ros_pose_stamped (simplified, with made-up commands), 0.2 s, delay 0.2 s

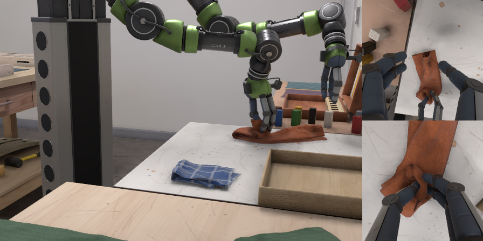R 551 186 859, 26 -2 -97, 91 -32 25, 0, tips 0 -5 147, 12 8 148, -12 7 148. L 682 345 946, 0 0 -100, 59 -81 0, 56, tips 0 37 145, 12 -36 147, -12 -36 146. Base. Camera 1165 -890 1160, -64 73 -23, 75 66 1
right_pose: {position: {x: 0.5515, y: 0.1860, z: 0.8585}, orientation: {x: 0.807, y: 0.576, z: 0.100, w: 0.084}}
right_gripper: {position: 0.0000}
right_thumb: {thumb_x: 0.0000, thumb_y: -0.0052, thumb_z: 0.1468}
right_index: {index_x: 0.0115, index_y: 0.0079, index_z: 0.1482}
right_middle: {middle_x: -0.0115, middle_y: 0.0067, middle_z: 0.1475}
left_pose: {position: {x: 0.6818, y: 0.3448, z: 0.9459}, orientation: {x: 0.951, y: 0.308, z: 0.001, w: 0.002}}
left_gripper: {position: 0.0560}
left_thumb: {thumb_x: 0.0000, thumb_y: 0.0372, thumb_z: 0.1452}
left_index: {index_x: 0.0115, index_y: -0.0357, index_z: 0.1469}
left_middle: {middle_x: -0.0115, middle_y: -0.0362, middle_z: 0.1462}
base: {forward: 0.0000, left: 0.0000, turn_left: 0.000}

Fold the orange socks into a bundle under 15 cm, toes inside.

right_pose: {position: {x: 0.5562, y: 0.1889, z: 0.8600}, orientation: {x: 0.807, y: 0.576, z: 0.102, w: 0.084}}
right_thumb: {thumb_x: 0.0000, thumb_y: 0.0058, thumb_z: 0.1398}
right_index: {index_x: 0.0115, index_y: -0.0011, index_z: 0.1422}
right_middle: {middle_x: -0.0115, middle_y: -0.0003, middle_z: 0.1425}
left_pose: {position: {x: 0.6819, y: 0.3450, z: 0.9468}, orientation: {x: 0.951, y: 0.308, z: 0.000, w: 0.002}}
left_gripper: {position: 0.0566}
left_thumb: {thumb_x: 0.0000, thumb_y: 0.0378, thumb_z: 0.1454}
left_index: {index_x: 0.0115, index_y: -0.0365, index_z: 0.1468}
left_middle: {middle_x: -0.0115, middle_y: -0.0359, middle_z: 0.1467}
base: {forward: 0.0000, left: -0.0002, turn_left: 0.000}
